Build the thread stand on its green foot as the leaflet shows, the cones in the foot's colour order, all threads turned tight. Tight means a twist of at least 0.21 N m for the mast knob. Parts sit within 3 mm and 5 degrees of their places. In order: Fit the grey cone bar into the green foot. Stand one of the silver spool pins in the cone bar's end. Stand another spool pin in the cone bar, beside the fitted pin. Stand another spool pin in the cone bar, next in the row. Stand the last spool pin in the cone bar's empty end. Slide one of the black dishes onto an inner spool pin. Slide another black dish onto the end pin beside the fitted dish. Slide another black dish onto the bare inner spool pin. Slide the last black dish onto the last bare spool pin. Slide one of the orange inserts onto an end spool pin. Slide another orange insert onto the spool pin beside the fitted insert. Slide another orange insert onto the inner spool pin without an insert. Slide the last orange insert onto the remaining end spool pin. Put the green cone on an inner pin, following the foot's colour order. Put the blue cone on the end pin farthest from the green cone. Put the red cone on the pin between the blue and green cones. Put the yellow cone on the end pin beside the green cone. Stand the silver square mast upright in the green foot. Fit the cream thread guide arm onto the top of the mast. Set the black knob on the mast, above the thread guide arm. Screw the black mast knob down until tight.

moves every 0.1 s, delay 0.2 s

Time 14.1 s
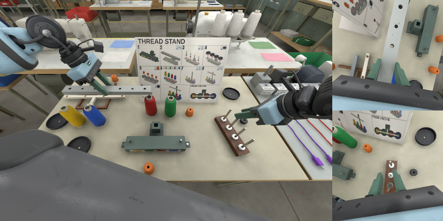C553 R566584309474586543587501550028e632532227 L443580331533595499501499400035e366535282 E517553

L540504462
L541504463500500500500
L542505463
L542506466e530493529
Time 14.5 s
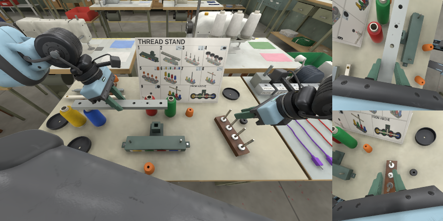C553 R566584309474586543587501550028e633533227 L459583314533595499501499400035e369534287 E517553

L541509467e537493531
L539516468e540498531
Re501501500 L536523471e541504529
L524527481
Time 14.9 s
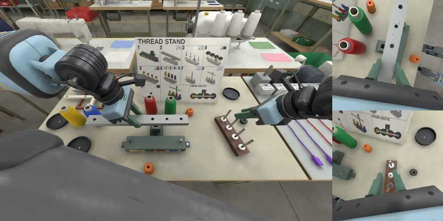C553 R566584309474586543587501550028e632533227 L477586299532595500501499400035e382532299 E517553

L512525490
L504516497
hold
L500499500
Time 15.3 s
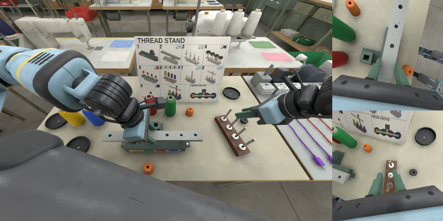C553 R566583309474586543587501550028e632532227 L488596290532595500501499400035e396534308 E517553

hold
R500501500 L500499500
R501507500 L500501501
R501515499 L500504501
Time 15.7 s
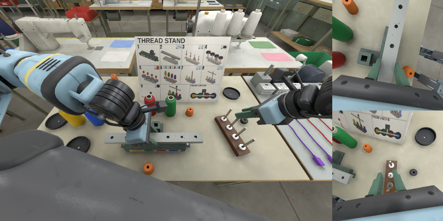C553 R566583309474586543587501550028e632532227 L488598289532595500501499400035e396536308 E517553

R501524499 L500506500
R500531499 L500508500e502503500
R499524500 L500511500e502505500
R500512500 L500513500500501499500e500508499
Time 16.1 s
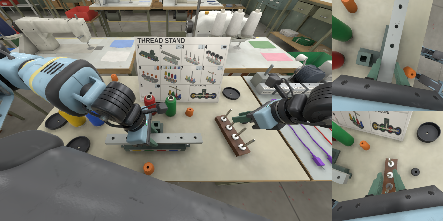C553 R566591308474586543587501550028e633535227 L489600290532595500501499400035e396537309 E517553

R500504500 L500511500e500506500
R500501500 L500507500e501504500
L500503500e501502500
hold
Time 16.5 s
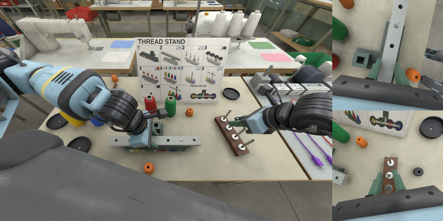C553 R566597308474586543587501550028e633538228 L489607290533594499500499400036e397540309 E517553

hold
hold
R500500500500500500472 L500500499500500500514
hold
hold
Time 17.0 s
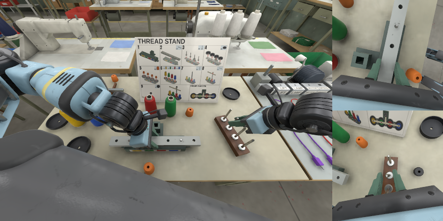C553 R566597308474586543587501550028e633538228 L489607290533594499500499400035e397541309 E517553

hold
hold
hold
hold
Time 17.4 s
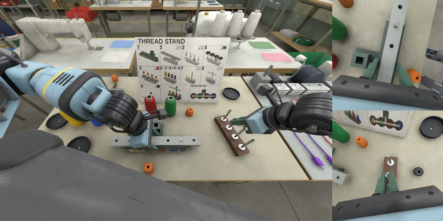C553 R566597309474586543587501550007e632538228 L489607290533594499500499400050e397541309 E517553

Re500504500
Re501511498
R501499500e501513497
R501491500 L499493501
R499480500500499500500 L497484502500499500500
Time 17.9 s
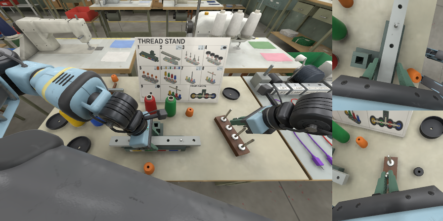C553 R566597309474586543587501550007e633540228 L489607290533594499500499400050e397541309 E517553

R488475498500498500500 L486476508500496499500
R473476496500496500500 L472473516500493499500
R459481494500495500500 L461476522500491498500
R450487493500494500500e485492531 L456480525501491498500
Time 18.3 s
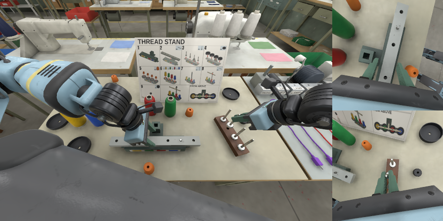C553 R563590308473586543585501552007e632540228 L484600292534594501504499400050e392538307 E517553

R447493493500493500500e481492535 L455484526501490498500e454498455
R448495493500493500500e479494535 L455485526500489498500
R448496493500493501500e475495535 L454486525500488498500
R447496492500492501500 L453486525501488498500
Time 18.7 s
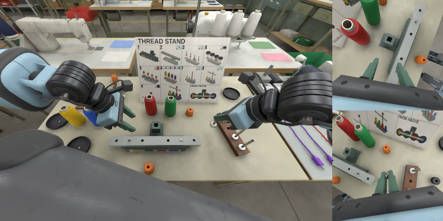C553 R541584305469587540580501560007e626536241 L466591303537593507519500402050e372536289 E517553

R446496492500492500500 L451485522501488498500
R448497493500492500500 L451485517501488498500
R447497493500492501500e462497532 L449484512502487498500
R448497492500492501500e460496529 L449483506502488498500
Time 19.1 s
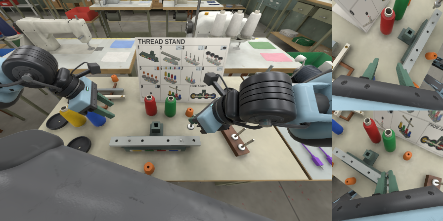C553 R518583301465587536572501569007e614534256 L445585313538591514536499407050e358539269 E517553

R447497492500492500500e459495527 L449482498501488498500
R447496492500492500500e457495524 L450482491501488498500
R447496492500492501500e455497521 L451483485501488499500e497517452
R447497492500492501500e454499518 L453483481501489499500e500518453
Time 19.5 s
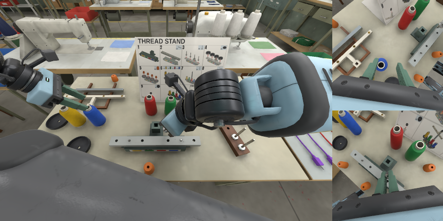C553 R494582298461587531564501577007e596533270 L423577314538590523553499415050e352544248 E517553

R448497492500492500500e453499515 L454485478501490498500e504517455
R448498492500493500500e452499512 L453488477501490499500e506517455
R448500493500494501500e452502509 L463495481501493499500e507513465
R448502493500494501500e452503507 L476503488501495500500e507509478
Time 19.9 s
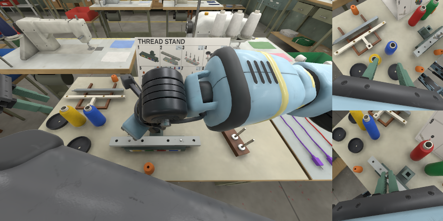C553 R471580294457587526554502584007e575532278 L402570306536588531566499425050e352551226 E517553

R458506494500495500500 L488505495
R474510496500497500500e475511501
R488508498500498501500e490513501
R496504500e496506500 L501500500
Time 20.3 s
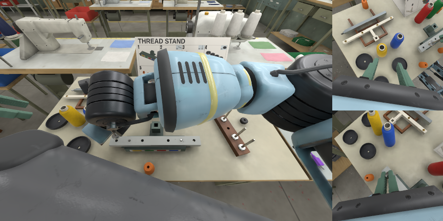C553 R451582291455587522547502588007e555532281 L392570301534587534571500429050e355555215 E517553

Re499502500
hold
R501500500
R501500500501500499500
